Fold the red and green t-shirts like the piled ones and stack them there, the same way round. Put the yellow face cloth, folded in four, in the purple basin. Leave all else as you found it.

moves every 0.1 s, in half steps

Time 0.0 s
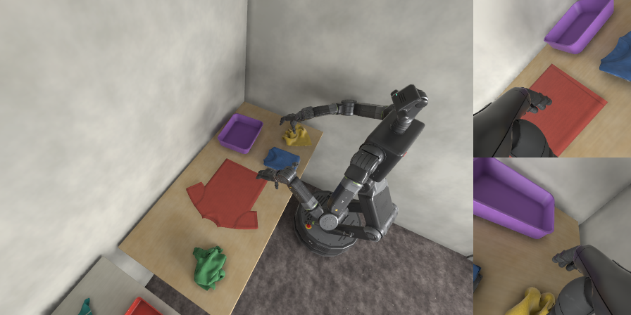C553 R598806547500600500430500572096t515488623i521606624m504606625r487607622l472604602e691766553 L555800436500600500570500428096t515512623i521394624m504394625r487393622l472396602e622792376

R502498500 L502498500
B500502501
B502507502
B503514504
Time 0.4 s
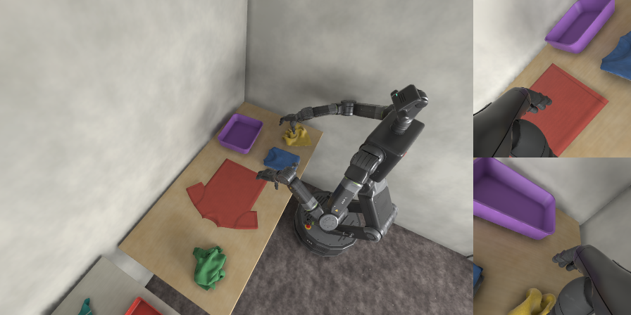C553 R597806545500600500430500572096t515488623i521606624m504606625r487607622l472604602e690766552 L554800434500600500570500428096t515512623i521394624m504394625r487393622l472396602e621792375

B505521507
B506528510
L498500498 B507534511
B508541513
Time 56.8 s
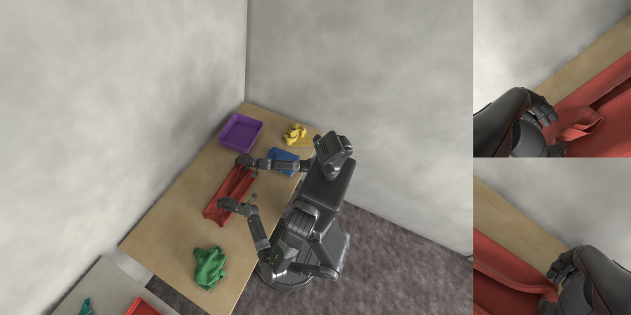C553 R515835486467592520421461548032t515524624i521570625m504570625r488570622l472570609e629809467 L491833416467592520579539452032t515477624i521430625m504430625r488431621l472429610e550807318

hold
R500500502500500498500l500501500
R500498500
hold
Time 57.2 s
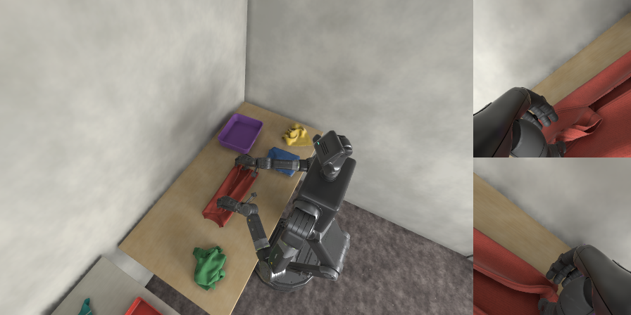C553 R515835486468593519421463548031t515524624i521569625m504570625r488570622l472572609e628808468 L491833416468593520579538452031t515476625i521431625m504430625r488431621l473428610e549806319

R502498500498500498500 L500500500498500498500
R506500498492500488500 L506502500492498488500
R510502496488500478500 L512504502486498478500
R512502494486500472500 L516504502484500472500
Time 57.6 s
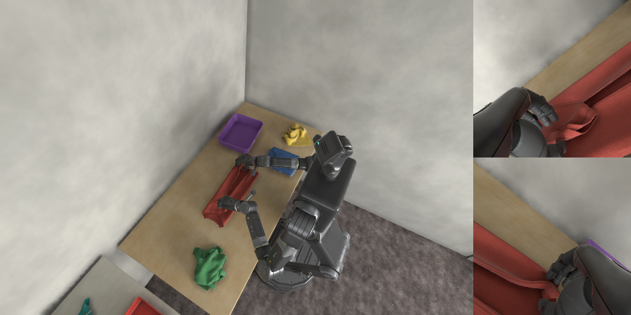C553 R517836485478597513417474550031t515524624i521569625m504570625r488570622l472572609e626807470 L493834416478597513583525451031t515476625i521431625m504430625r488431621l473428610e547807321

R514500492484500472500 L518504502484500472500
R514500490482500472500 L520502500484500472500
R514498490484500472500 L522500498484500472500
R520498488486498476500 L528498494486500476500e480498518
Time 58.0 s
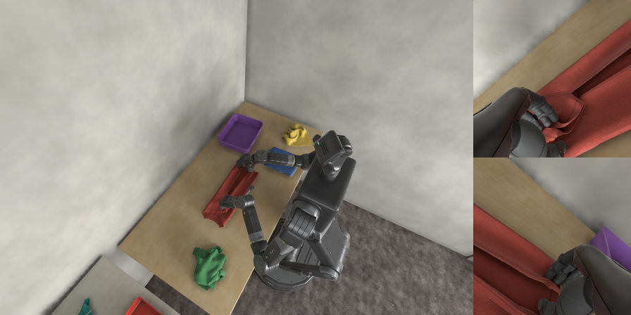C553 R521836483498600501414498552031t515524624i521569625m504570625r488570622l472572609e620806473 L498835415498600501586502449031t515476625i521431625m504430625r488431621l473428610e542807327

R524498486488498482500 L536500490488502482500
R528498486492500484500 L542500488490500484500
R528496484494500486500e502496508 L542498488492502486500
R528494480496492492500 L532494488496508492500
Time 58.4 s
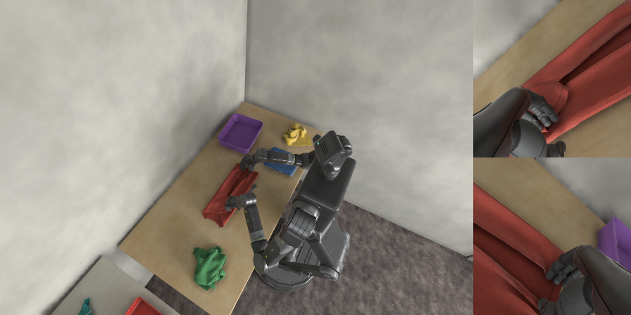C553 R527836479509600495414510551031t515524624i521569625m504570625r488570622l472572609e620805474 L507835412509599494585490448031t515476625i521431625m504430625r488431621l473428610e542807329

R526488480498484500500 L518488488500514498500
R520478476500478506500 L504476486504522504500
R512468472504476510500 L496468480506526510500
R508464468506476512500 L490466474508526510500
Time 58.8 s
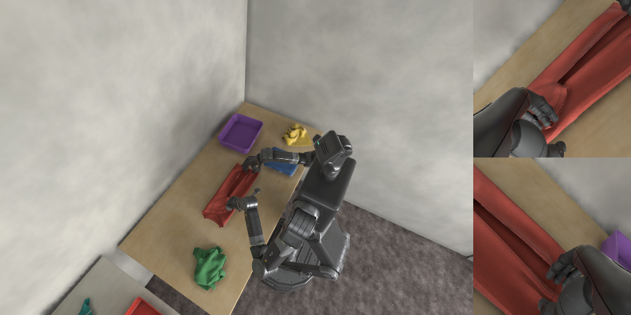C553 R530831474504600498407505536031t515524624i521569625m504570625r488570622l472572609e625804477 L508830408503600496575495434031t515476625i521431625m504430625r488431621l473428610e540804322

R506466466504476510500 L488466474508524508500
R502474468502474506500 L484472480506526506500
R498482472500472502500 L480482486502530502500
R496484470500472502500 L472486490500532500500
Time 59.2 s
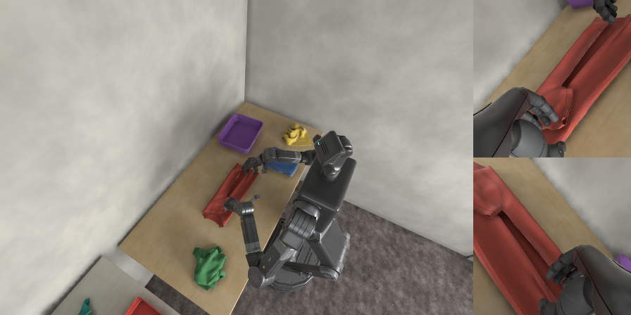C553 R531826467500600500401500517031t515524624i521569625m504570625r488570622l472572609e627803479 L504825404500600499560500420031t515476625i521431625m504430625r488431621l473428610e535798312

R492484464500474500500 L464488490500532500500
R490486460498474500500 L458488490500530500500
R490486458498474500500 L454488492500530498500
R490488458500476500500 L454488494500528498500
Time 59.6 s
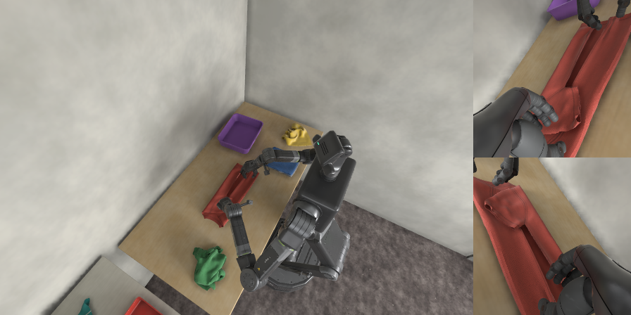C553 R528823458500600500400500498031t515524624i521569625m504570625r488570622l472572609e623802481 L495822403500600499540499408031t515476625i521431625m504430625r488431621l473428610e526790307

R488488458500478500500 L454490494500526500500
R488488460500480500500 L454492494500522500500
R488490460498480500500 L454492496502522500500
R488490460498482500500 L454490496500522500500
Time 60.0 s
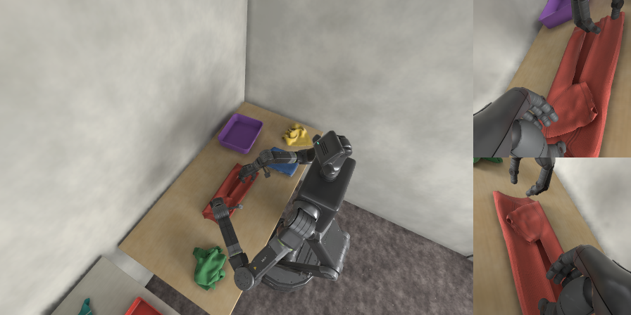C553 R525821449500600500402500482031t515524624i521569625m504570625r488570622l472572609e617802480 L485821401500600500523500403031t515476625i521431625m504430625r488431621l473428610e519784307

R490490462500482500500 L458492496500520500500
R494492476 L474494498500512500500
hold
hold
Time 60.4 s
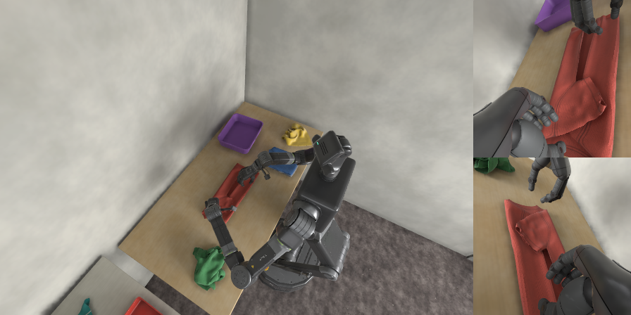C553 R524820444500600500403500476031t515524624i521569625m504570625r488570622l472572609e613802479 L480820401500600499516499401031t515476625i521431625m504430625r488431621l473428610e516782309

hold
hold
hold
R502500504
hold
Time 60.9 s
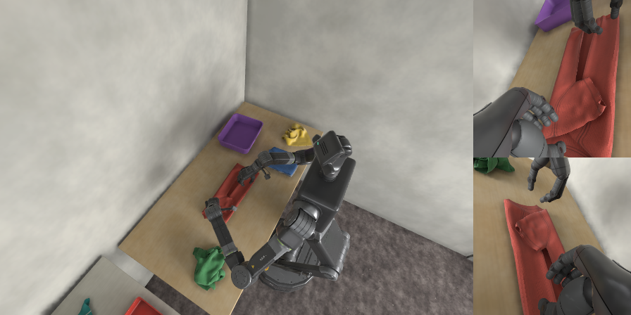C553 R524820445500600500403500476031t515524624i521569625m504570625r488570622l472572609e614802479 L480820401500600499516499401031t515476625i521431625m504430625r488431621l473428610e516782309

hold
hold
R486498480500492500500 L492500504500506500500
R472498456500486500500 L482504508500512500500
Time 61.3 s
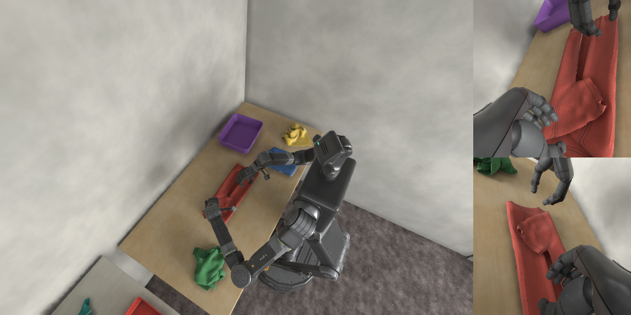C553 R522820442500600500404500473031t515524624i521569625m504570625r488570622l472572609e612802479 L479820402500600500513500401031t515476625i521431625m504430625r488431621l473428610e516782310

R464498448500484500500 L474508508500514500500
R464500448500486500500 L474508508500514500500
R466500446498484500500 L476508510500514500500
R468498448498484502500 L478506510500514502500
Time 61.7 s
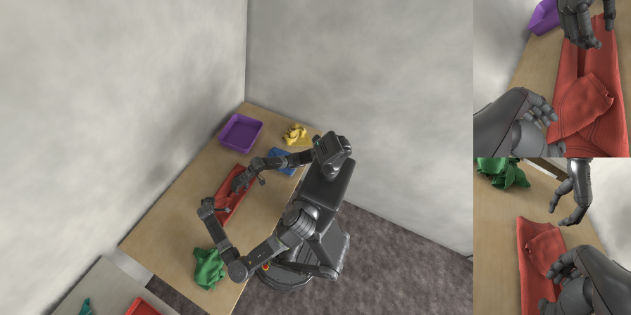C553 R514820430501600500408501462031t515524624i521569625m504570625r488570622l472572609e601801473 L473823403500600499503499400031t515476625i521431625m504430625r488431621l473428610e513782315

R468498448500482502500 L478508508500516502500
R468498448500482502500 L480506508500516500500
R466500448500480500500 L480508508500516500500
R468502448498480500500 L480508508500518500500
